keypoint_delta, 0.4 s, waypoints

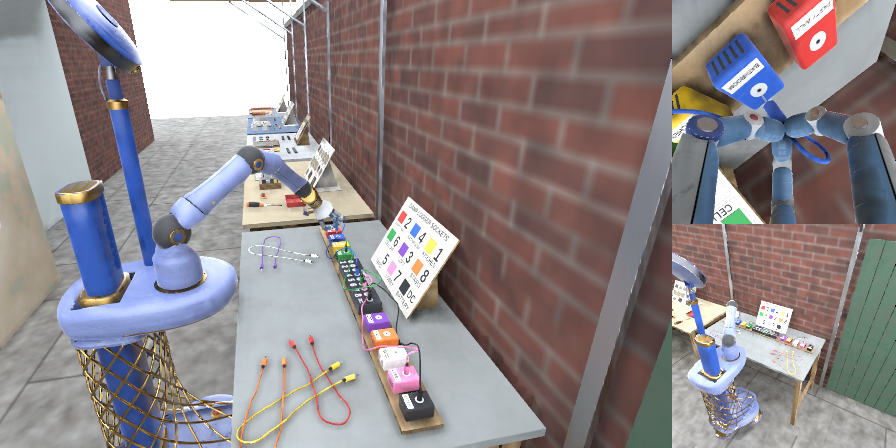R -6 674 1629, 55 77 32, 59 -63 51, 2, tips 0 -9 131, 10 3 133, -7 2 134. Base. Camera 1618, -1 38 92, 100 2 0

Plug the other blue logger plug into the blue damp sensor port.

R502511494503495507507487510t500510492i481492485m520491482 B500500500
